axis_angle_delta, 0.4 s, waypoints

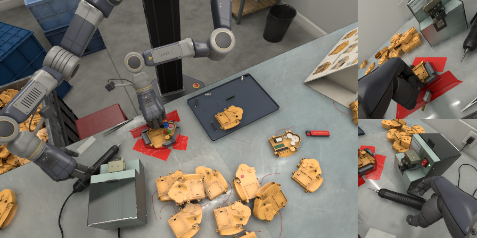R 562 -435 82, -23 20 -95, 85 51 -10, 60, tips 15 10 124, 23 84 125, 6 85 125, -10 40 66, -21 39 60. L 469 -190 31, 13 1 -99, -98 -12 -13, 0, tips 21 -44 80, 17 -48 124, 6 -43 75, -10 -40 66, -22 -39 60. Base. Camera 883 -178 738, -50 11 -86, 28 96 -4

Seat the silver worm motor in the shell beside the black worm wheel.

right position: 0.0 0.0 0.0; gripper: 6.0; thumb: 0.0 0.0 0.0; index: 0.1 0.1 0.0; middle: 0.0 0.0 0.0; ring: 0.0 0.0 0.0; little: 0.0 0.0 0.0
left position: 0.0 0.0 -1.3; rotation: 0.25 -0.63 0.73 0.1; thumb: 0.1 0.0 0.0; index: 0.0 -0.1 0.0; middle: 0.0 0.0 0.0; ring: 0.0 0.0 0.0; little: -0.1 0.0 0.1
base: 0.0 0.0 0.0
